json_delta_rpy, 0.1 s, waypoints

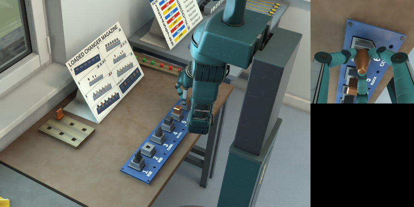R 275 -332 54, 0 0 -100, -96 27 0, 26, tips 0 -21 151, 18 11 151, -18 11 151. Base. Camera -282 1099 1264, 34 -69 -63, -88 -48 5

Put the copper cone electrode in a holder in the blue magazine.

{"arm": {"position": {"x": 0.0, "y": 0.1, "z": -0.9}, "rotation": {"roll": 0.0, "pitch": -0.1, "yaw": 0.6}, "grip": 0.19, "thumb": {"thumb_x": 0.0, "thumb_y": -1.0, "thumb_z": 0.0}, "index": {"index_x": 1.0, "index_y": 0.0, "index_z": 0.0}, "middle": {"middle_x": -1.0, "middle_y": 0.0, "middle_z": 0.0}}}
